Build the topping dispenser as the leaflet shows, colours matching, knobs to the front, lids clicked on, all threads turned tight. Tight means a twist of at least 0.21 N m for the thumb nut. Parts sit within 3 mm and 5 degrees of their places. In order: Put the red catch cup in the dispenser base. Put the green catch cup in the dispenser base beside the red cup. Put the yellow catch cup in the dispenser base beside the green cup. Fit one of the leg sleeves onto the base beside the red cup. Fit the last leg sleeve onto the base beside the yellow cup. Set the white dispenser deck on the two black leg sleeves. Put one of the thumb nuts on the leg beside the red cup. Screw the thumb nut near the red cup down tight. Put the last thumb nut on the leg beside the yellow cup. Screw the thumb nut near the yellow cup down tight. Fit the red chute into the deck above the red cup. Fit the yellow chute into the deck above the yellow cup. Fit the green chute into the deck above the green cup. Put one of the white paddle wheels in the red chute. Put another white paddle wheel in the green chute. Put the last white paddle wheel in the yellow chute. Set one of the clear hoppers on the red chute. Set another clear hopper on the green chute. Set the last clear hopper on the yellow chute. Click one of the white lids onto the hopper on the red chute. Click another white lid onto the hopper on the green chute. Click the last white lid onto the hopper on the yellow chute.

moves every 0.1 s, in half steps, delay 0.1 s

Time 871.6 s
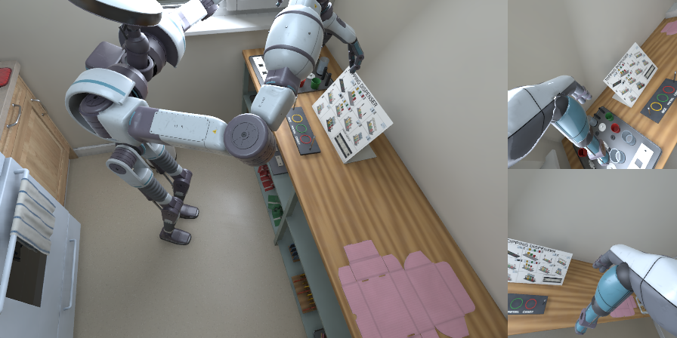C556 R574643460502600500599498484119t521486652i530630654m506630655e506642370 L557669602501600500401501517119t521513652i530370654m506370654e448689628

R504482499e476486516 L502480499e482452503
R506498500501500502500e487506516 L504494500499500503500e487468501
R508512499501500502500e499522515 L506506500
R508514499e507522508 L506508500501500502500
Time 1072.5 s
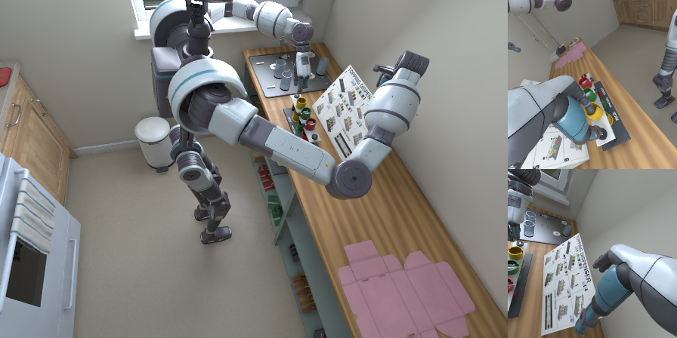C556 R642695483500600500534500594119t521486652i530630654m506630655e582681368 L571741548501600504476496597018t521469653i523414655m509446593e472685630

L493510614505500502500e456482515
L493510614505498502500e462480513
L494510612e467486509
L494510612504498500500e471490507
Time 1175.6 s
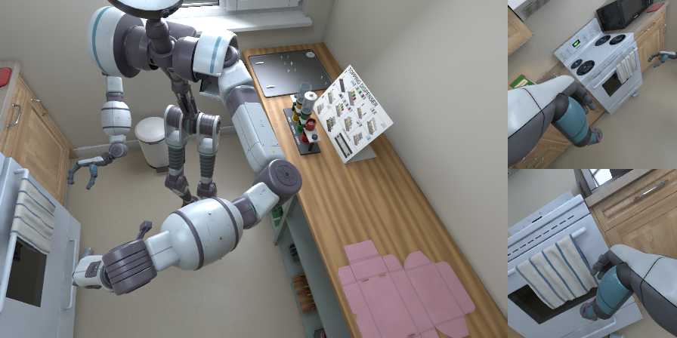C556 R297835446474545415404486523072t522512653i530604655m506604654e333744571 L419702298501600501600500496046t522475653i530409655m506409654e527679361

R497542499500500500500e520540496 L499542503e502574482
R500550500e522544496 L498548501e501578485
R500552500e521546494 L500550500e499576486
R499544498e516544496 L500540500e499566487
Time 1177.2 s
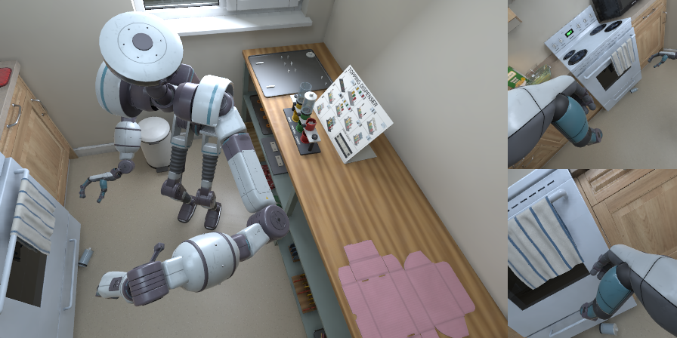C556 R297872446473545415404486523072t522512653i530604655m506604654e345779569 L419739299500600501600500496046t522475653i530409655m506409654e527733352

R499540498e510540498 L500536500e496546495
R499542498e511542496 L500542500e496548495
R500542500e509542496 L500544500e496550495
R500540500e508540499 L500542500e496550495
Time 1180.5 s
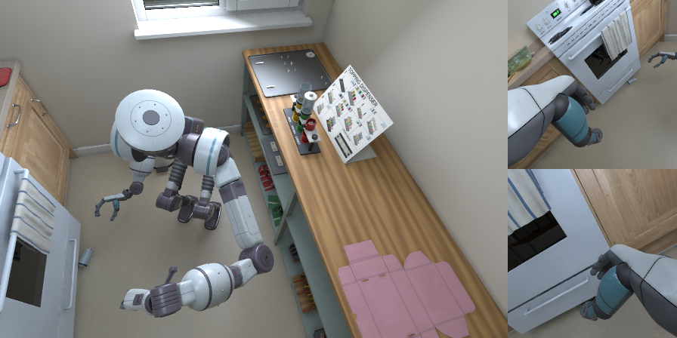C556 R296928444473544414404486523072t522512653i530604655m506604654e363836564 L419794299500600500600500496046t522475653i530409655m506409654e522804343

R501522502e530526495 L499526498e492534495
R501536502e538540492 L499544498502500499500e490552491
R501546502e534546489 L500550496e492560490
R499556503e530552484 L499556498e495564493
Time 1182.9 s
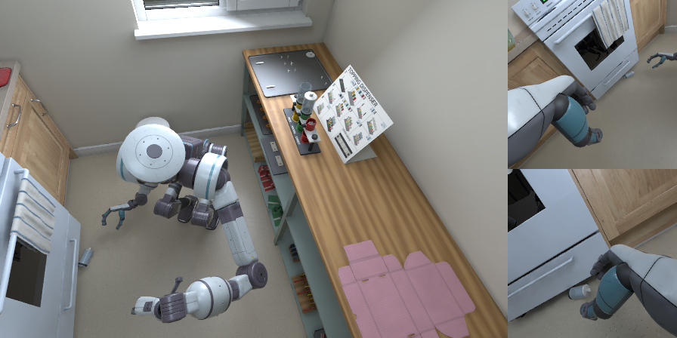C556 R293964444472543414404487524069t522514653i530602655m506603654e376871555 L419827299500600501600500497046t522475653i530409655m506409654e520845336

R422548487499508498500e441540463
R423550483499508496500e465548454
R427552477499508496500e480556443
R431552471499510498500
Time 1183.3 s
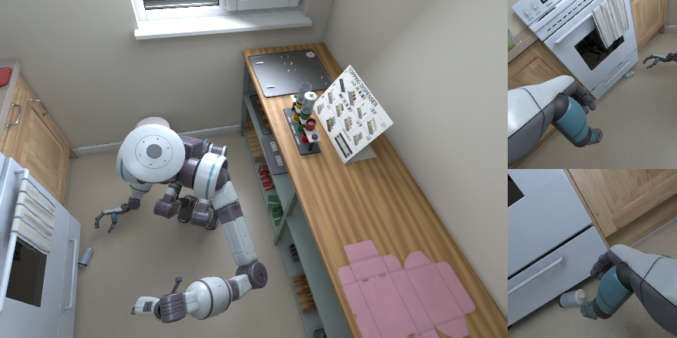C556 R277973442469542415405488529068t522514653i530602655m506602655e362878548 L419827299500600501600500497046t522475653i530409655m506409654e520845336

R439552466499510498500
R450550459499508498500
R464542458499506498500
R476534460499506498500
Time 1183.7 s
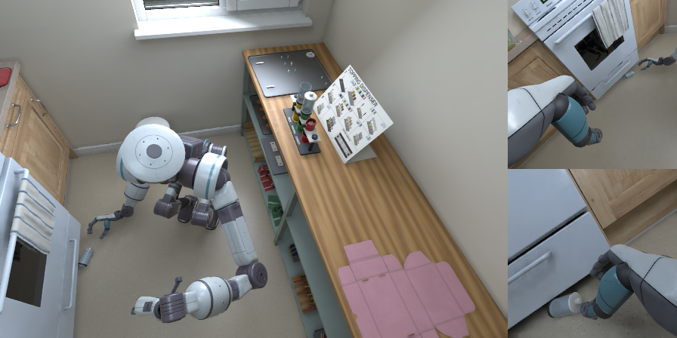C556 R264984435465540416407490534068t522514653i530602655m506602655e357889534 L419827299500600501600500497046t522475653i530409655m506409654e520845336

R485528467499506498500
R491522471
R496514484
R500504494
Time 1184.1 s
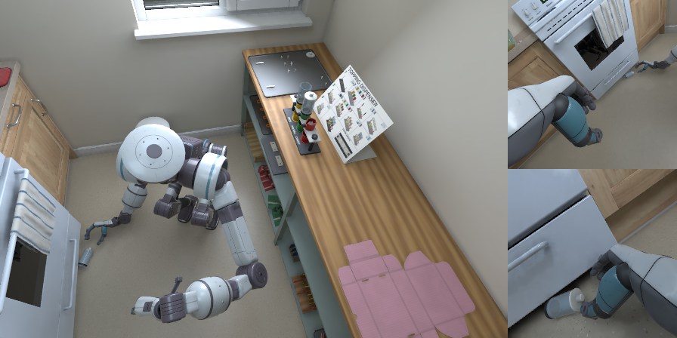C556 R260990427462540416408492537068t522514653i530602655m506602655e355896525 L419827299500600501600500497046t522475653i530409655m506409654e520845336

hold
hold
R496504484
R494510468
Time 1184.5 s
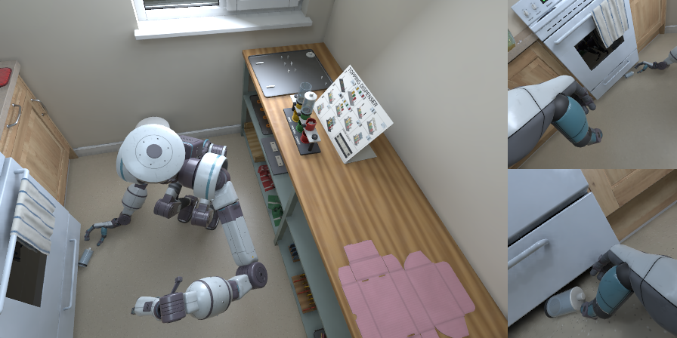C556 R260991426462540416408492538068t522514653i530602655m506602655e355896524 L419827299500600501600500497046t522475653i530409655m506409654e520845336

R492512456
R493512453
R492508456
R493506466500502500500
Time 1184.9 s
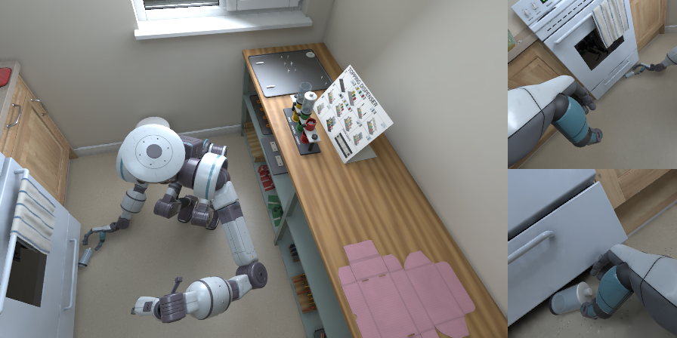C556 R259993418462540416408491538068t522514653i530602655m506602655e354900517 L419827299500600501600500497046t522475653i530409655m506409654e520845336

R495502472
R496502474
R495502476e492506486
R496502478
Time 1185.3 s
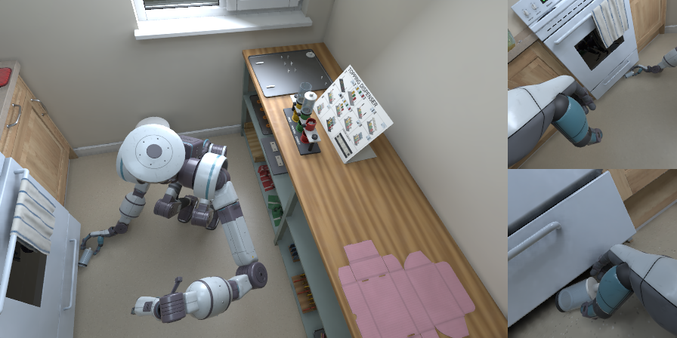C556 R258994411462540417408492538068t522514653i530602655m506602655e354903512 L419827299500600501600500497046t522475653i530409655m506409654e520845336

R499500486
R500500496
hold
Rt500501500i500498500m500498500
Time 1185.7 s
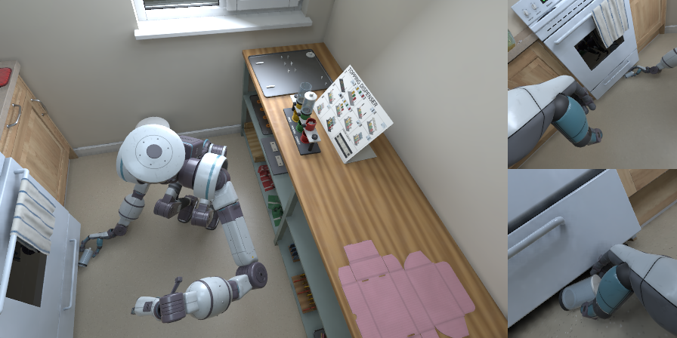C556 R257994408462540417408491538068t522514653i530602655m506602655e353904510 L419827299500600501600500497046t522475653i530409655m506409654e520845336

Rt500505500i500495500m500495500
Rm500495500
Rt500504500i500495500m500495500
Rt500504500i500495500m500495500
Ri500495500m500495500
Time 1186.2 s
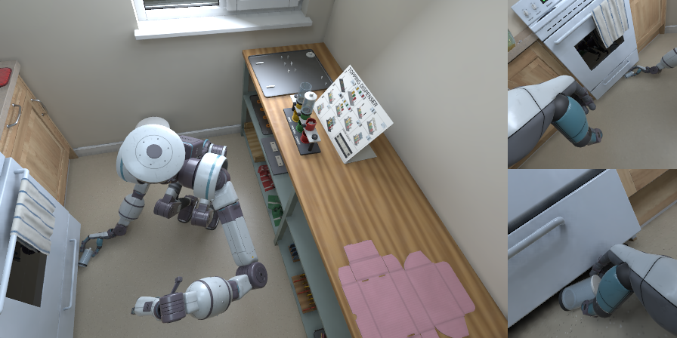C556 R257994408462540417408491538058t522519653i530597655m506597655e353904510 L419827299500600501600500497046t522475653i530409655m506409654e520845336

Rt500499500i500495500m500501500
Ri500494500m500501500
Rt500503500i500498500m500498500
Rt500512499i500495499m500495499
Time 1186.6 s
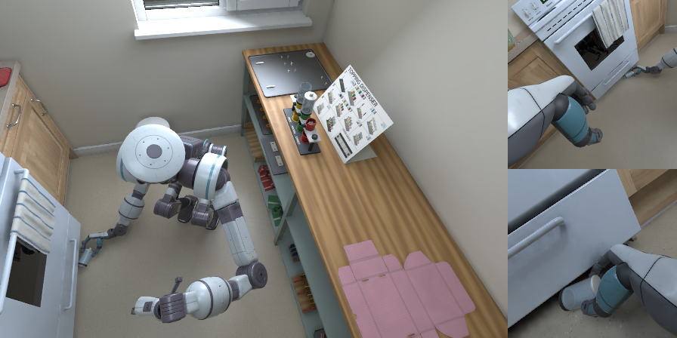C556 R257994408462540417408491538056t522518653i530592655m506596655e353904510 L419828299500600501600500497046t522475653i530409655m506409654e520845336

Rt501520497i500492498m500493498
Rt501521497i500489498m500493498
Rt501521497i500488498m500492499
Rt501520497
hold
R505500509m500493498
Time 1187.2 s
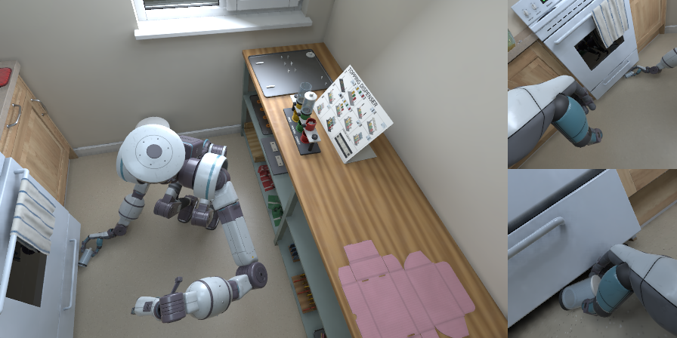C556 R257994408462540417408492538051t522521653i530591655m506594655e353904510 L419828299500600501600500497046t522475653i530409655m506409654e520845336

R511498517
R514498525
R516494526
R521488533
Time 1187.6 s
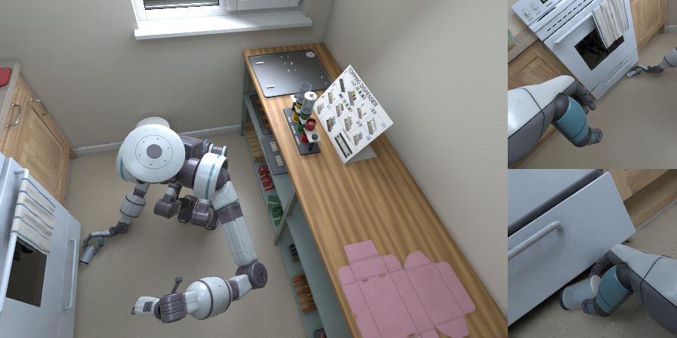C556 R259994412462540417408491538051t522521653i530591655m505593654e355903513 L419828299500600501600500497046t522475653i530409655m506409654e520845336

R526482539
R529476542e513472551
R532470543e497464559
R537462541e504462561
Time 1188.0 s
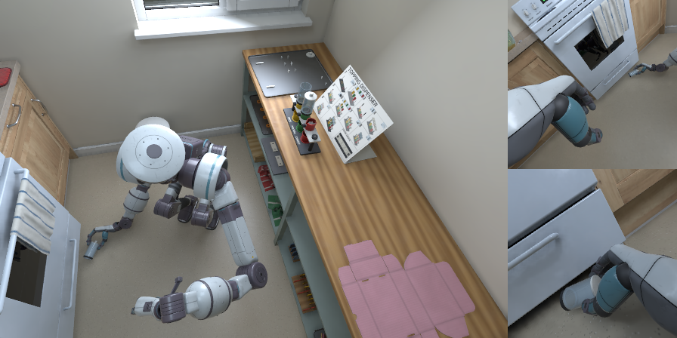C556 R265990421461540417408492539051t522521653i530591655m505593654e359899521 L419827299500600501600500497046t522475653i530409655m506409654e520845336

R545456538e521462560
R553446537e513454566
R559440535e513448568
R561438534e523448564
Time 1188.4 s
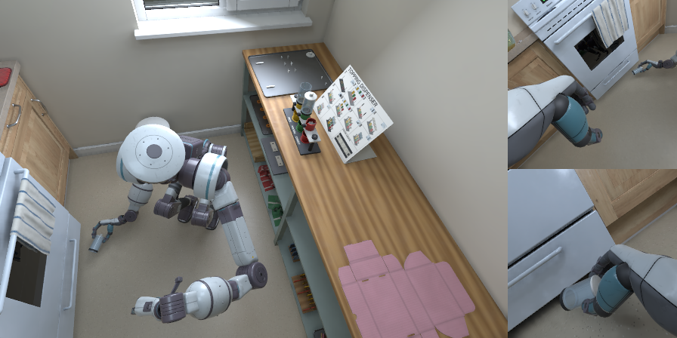C556 R275979429461541417408491539051t521521653i530591655m505593654e361890535 L419828299500600501600500497046t522475653i530409655m506409654e520845336

R560436533e506442564
R560436533e502440561
R557440531
R547452527
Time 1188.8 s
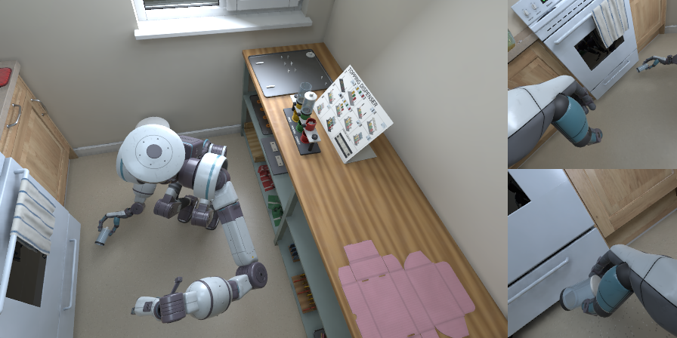C556 R288966436461541417408491539051t521521653i530591655m505593654e364878548 L419828299500600501600500497046t522475653i530409655m506409654e520845336

R533464517
R516482509
hold
hold
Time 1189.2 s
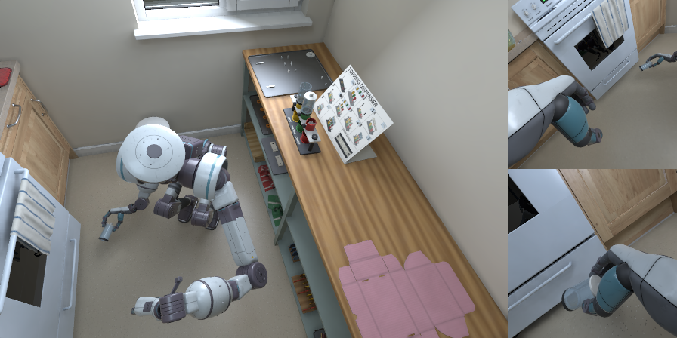C556 R294959440461540417408491539051t521521653i530591655m505593654e369871554 L419828299500600501600500497046t522475653i530409655m506409654e520845336

R499500498
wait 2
R500498500
R500494500e504496500 L500496500e500496500
R500488500e513492501 L500488500e498490501
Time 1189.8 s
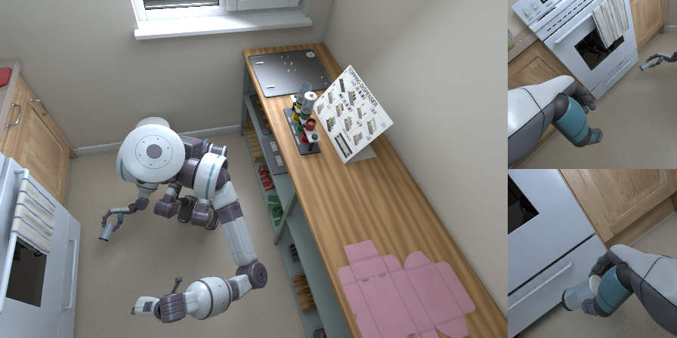C556 R294959439462540417408491538051t521521653i530591655m505593654e369871554 L419828299500600501600500497046t522475653i530409655m506409654e520845336

R501482502e520488501 L500480500e498482501
R501474502e520482501 L500474500498500501500e499476503
R500468500e518476502 L501466502e497468503
R499460498e518472502 L501458502e497460503
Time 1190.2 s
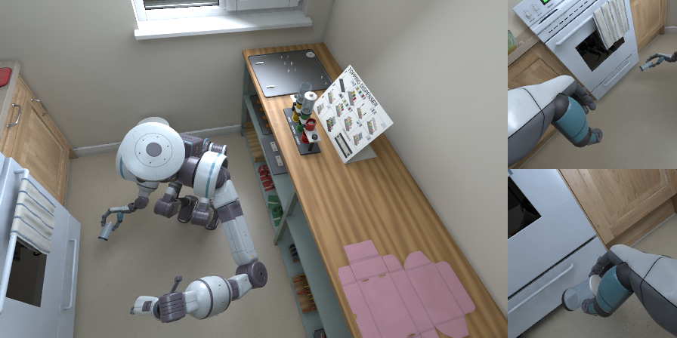C556 R294956440462540417408491538051t521521653i530591655m505593654e373869555 L419824299500600500600500497046t522475653i530409655m506409654e519841336

R500454500e519468504 L499452503e497454503
R500448500t503520497i499488498m501494499e519464505 L498448501e495450504
R500444500e522462507 L500442500e495444504
R499446498498500501500e519464504 L500446500e496446506
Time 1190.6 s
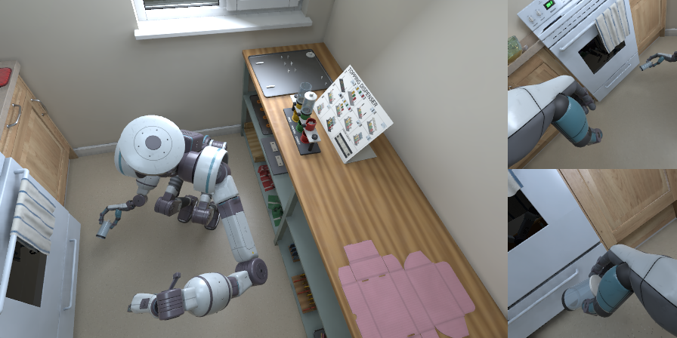C556 R294946439462540417408491538051t521521653i530591655m505593654e376862555 L419814299500600500600500496046t522475653i530409655m506409654e518832337

R500454500e513466501 L501452502e499450509
R500460500e509466501 L500458500e500452511
R500456500e511464502 L500454500e500450511
R499452498e511464502 L500454500e498450511
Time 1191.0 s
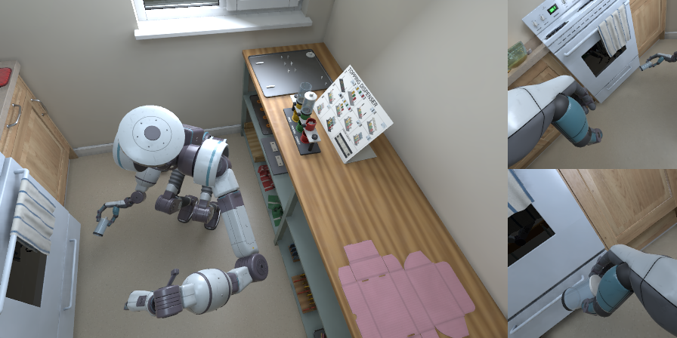C556 R294936439462539416408492538051t522521653i530591655m505593654e380855556 L419803299500600500600500496046t522475653i530409655m506409654e518820339

R499454498e511464502 L500454500e500450511
R500458500e509466501 L500458500e500452511
R500460500e509466501 L500460500498500501500e500454511
R500460500e508466499 L502462499e501454513
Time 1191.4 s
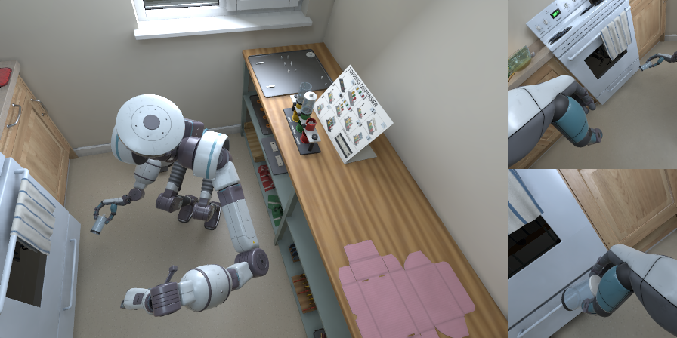C556 R294926439462539416408492538051t522521653i530591655m505593654e382847556 L419793299500600500600500496046t522475653i530409655m506409654e518810341

R500458500e509464501 L502458499e500450511
R500458500e509464501 L500458500e497450510
R500456500e511464500 L498456501e497450510
R500458500e509464501 L500458500e497450510
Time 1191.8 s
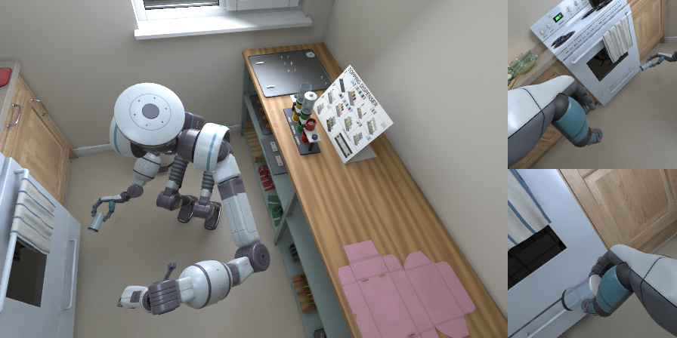C556 R294917439462539416408492538051t522521653i530591655m505593654e384840556 L419784299500600499600500496046t522475653i530409655m506409654e518799343

R500458500e508464499 L502460499e499452509
R500456500e509464501 L500458500e497452508
R500456500e511464500 L500456500e497452508
R500460500e508464499 L500458500e497452508
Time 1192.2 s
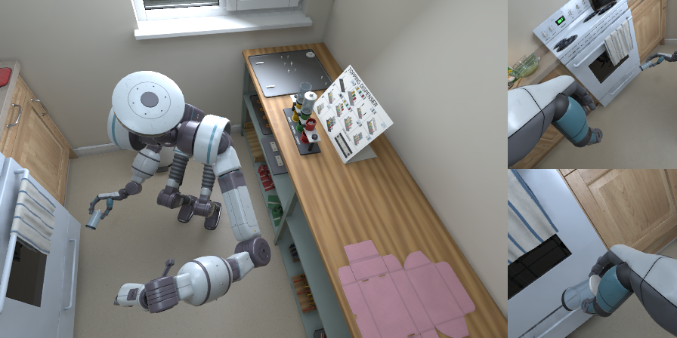C556 R294908439462539416408492538051t522521653i530591655m505593654e386832557 L419775299500600499600500496046t522475653i530409655m506409654e517789345

R500458500e508464499 L500458500e498452507
R500456500e509464501 L500460500e498454507
R500456500e511464500 L500458500e496454506
R500456500e511464500 L499456498e495452504
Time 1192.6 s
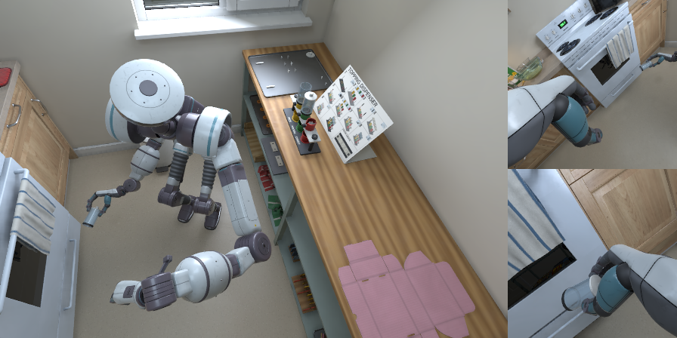C556 R294899439462539416408492538051t522521653i530591655m505593654e388824556 L419766299500600499600500496046t522475653i530409655m506409654e517779347

R500458500e509464501 L499458498e497454503
R500462500e506466500 L500462500e498458505
R500460500e508466499 L500462500e498458505
R500456500e511464500 L500458500e497456503
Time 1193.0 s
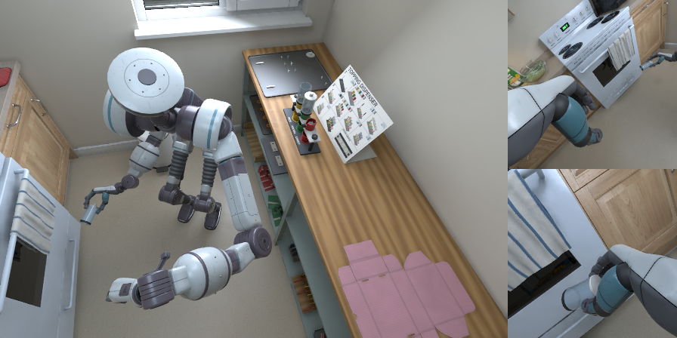C556 R294890439462539416408492538051t522521653i530591655m505593654e390817556 L419757299500600499600500496046t522475653i530409655m506409654e516770348

R500456500e511464500 L500458500e497456503
R500456500e511464500 L502456499e497454503
R500456500e511464500 L502456499e496454501
R500458500e510466498 L500460500e497458503
